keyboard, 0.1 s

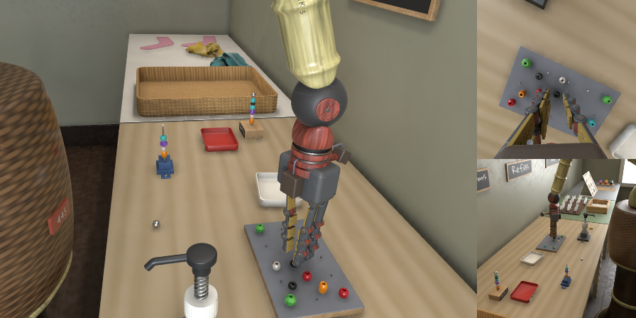R 130 470 565, 0 100 0, -64 0 77, 25. Camera 531, 2 47 88, 100 -5 0

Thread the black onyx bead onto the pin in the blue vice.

-
